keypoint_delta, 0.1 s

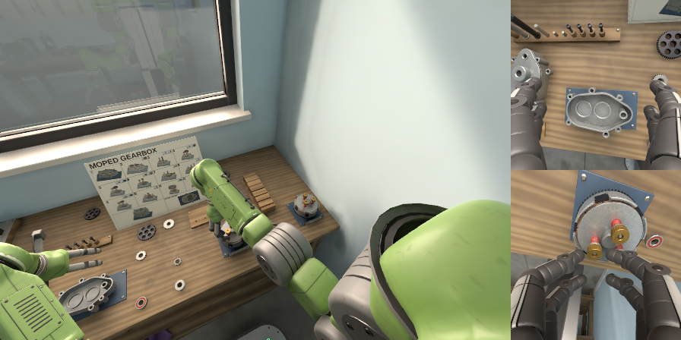R -92 666 335, 21 95 -24, 75 0 66, 25, tips 18 -21 146, 18 20 146, -18 20 146, -18 -20 146. L -553 613 196, -29 91 30, 89 15 43, 126, tips 18 74 147, 18 -74 147, -18 -74 147, -18 74 147. Base. Camera 777, 0 72 70, 100 0 0

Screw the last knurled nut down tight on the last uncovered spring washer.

R494504492537499519503499533t500500500i500499500m500499500r500500500 L500500500500499500500499500 B500500500
